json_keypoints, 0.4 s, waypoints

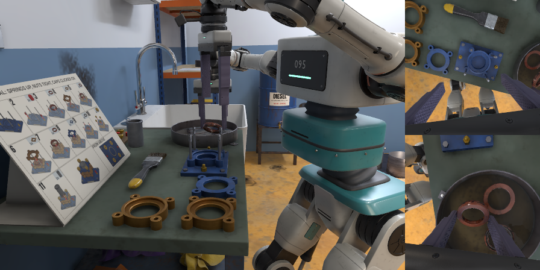R 282 -318 57, 1 7 -100, 79 -61 -3, 70. L 368 -61 204, 0 0 -100, 0 -100 0, 128. Base. Camera 648 726 331, -28 -92 -27, -95 30 -2
{"right": {"points": [280.4, -326.0, 176.6, 246.2, -290.8, 58.2, 317.4, -345.4, 55.5]}, "left": {"points": [368.2, -60.8, 323.6, 368.0, -135.0, 203.7, 368.0, 13.0, 203.5]}, "base": [0.0, 0.0, 0.000]}

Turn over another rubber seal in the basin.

{"right": {"points": [254.9, -374.7, 161.3, 231.1, -296.9, 62.6, 315.7, -323.8, 60.9]}, "left": {"points": [367.9, -60.9, 323.7, 367.9, -135.0, 203.7, 367.8, 13.0, 203.7]}}
